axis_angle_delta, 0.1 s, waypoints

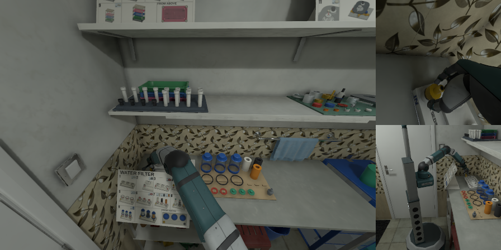R 738 236 73, 0 0 -100, 95 31 0, 23, tips 11 20 124, 20 73 126, 6 44 72. Base. Camera 27 149 847, 83 -23 -50, -27 -96 0

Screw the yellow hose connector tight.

position: 0.0 0.1 -0.1; rotation: 0.65 0.19 0.73 0.3; gripper: 0.3; thumb: -1.2 1.4 0.0; index: 1.1 -1.4 -0.1; middle: 0.0 0.0 -0.1
base: 0.0 0.0 0.0
